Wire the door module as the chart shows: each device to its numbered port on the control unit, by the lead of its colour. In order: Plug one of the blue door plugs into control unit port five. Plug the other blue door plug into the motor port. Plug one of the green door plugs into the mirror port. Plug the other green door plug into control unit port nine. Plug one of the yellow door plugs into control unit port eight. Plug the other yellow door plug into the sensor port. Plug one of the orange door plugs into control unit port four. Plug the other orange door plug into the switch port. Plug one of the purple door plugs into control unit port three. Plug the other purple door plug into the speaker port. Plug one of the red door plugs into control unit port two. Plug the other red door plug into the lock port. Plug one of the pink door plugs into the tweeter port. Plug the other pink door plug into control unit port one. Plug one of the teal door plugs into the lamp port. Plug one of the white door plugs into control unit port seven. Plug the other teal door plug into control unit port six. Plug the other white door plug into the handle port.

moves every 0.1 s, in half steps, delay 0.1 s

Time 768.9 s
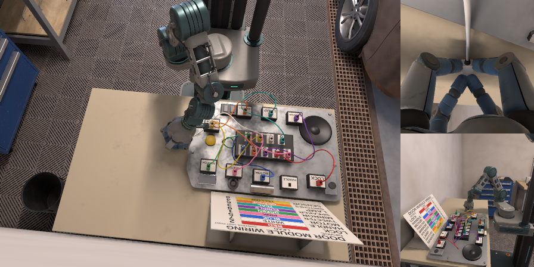C568 R472762347453587486460464415011t500479656i523500657m500509650r490500650e494651400

R499440502484500491500
R502412504474502485500
R510390510465504473500
R519382515463504465500
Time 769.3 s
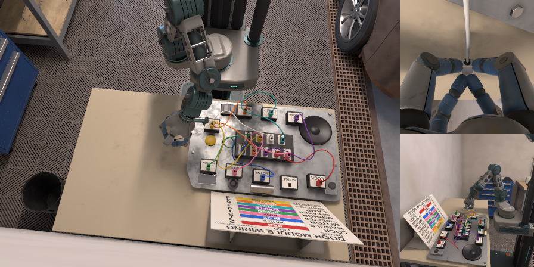C568 R472751347458588476457458420011t500479656i523500657m500509650r490500650e488646412

R529384518465506459500
R532388517470508455500
R530392516475508456500e480502620
R523392513474508460500
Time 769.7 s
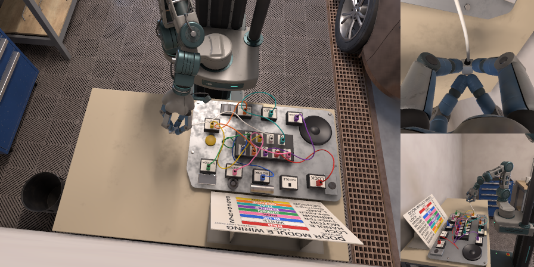C568 R478726350481587454441453434011t500479656i523500657m500509650r490500650e477642443

R515396510472508466500
R508400503472508471500
R506412499473506476500
R508424498474504482500
